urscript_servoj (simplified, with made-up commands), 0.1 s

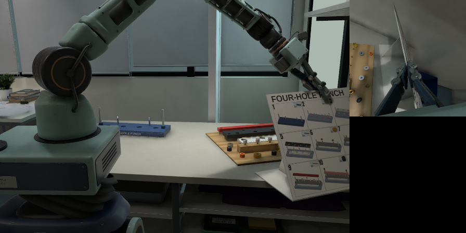R joints 52 45 -6 73 -47 40 36, 329 -686 259, -17 -68 -71, -81 -32 50, 2. Torso joints 391. Base. Camera -664 -300 439, 97 7 -25, 7 -100 -2
servoj([0.9029, 0.7930, -0.0963, 1.2749, -0.8279, 0.7019, 0.6266])
rq_move(250)
set_torso([0.391])
set_base([0.000, 0.000, 0.0000])

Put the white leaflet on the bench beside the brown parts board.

servoj([0.9040, 0.8026, -0.0937, 1.2623, -0.8236, 0.7127, 0.6188])
rq_move(255)
set_base([0.000, 0.000, -0.0001])
